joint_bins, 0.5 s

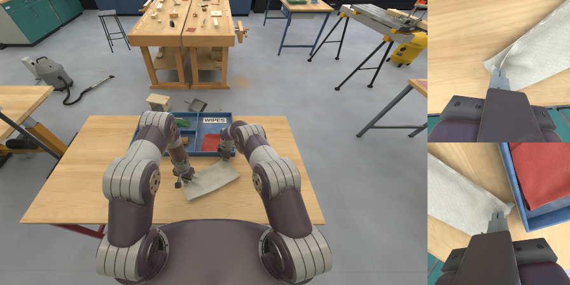R joints -14 67 22 53 0 37 -64, 547 -67 853, 1 0 -100, 98 -21 1, 3. L joints -7 48 33 91 0 8 -11, 410 147 854, -1 0 -100, -31 -95 0, 2. Torso joints 820. Base. Head 0 52. Camera 19 1 1689, 61 0 -79, 0 -100 0

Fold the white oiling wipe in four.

127 145 121 114 128 134 137 16 129 140 127 118 129 127 134 14 128 128 128 128 128 128
